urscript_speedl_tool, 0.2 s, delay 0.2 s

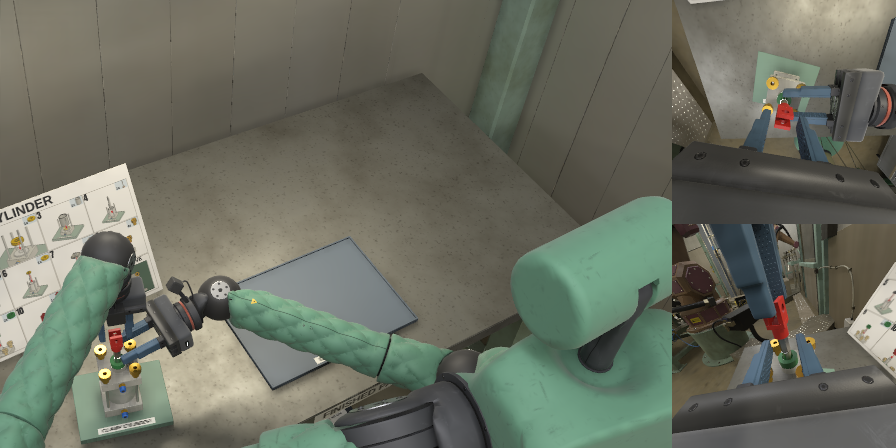R -230 1477 1019, -82 14 -55, -56 0 83, 34. L -240 1415 1013, 0 100 0, 95 0 31, 37. Base. Camera 1656, 8 73 68, 99 -12 0

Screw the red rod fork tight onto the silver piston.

speedl(in_tool([0.029, -0.001, -0.163, 0.00, 0.00, 0.00]), a=5) # right
rq_move(177) # right
speedl(in_tool([0.002, 0.003, -0.122, 0.00, 0.00, 0.00]), a=5) # left
rq_move(170) # left
set_base([0.000, 0.000, 0.00])
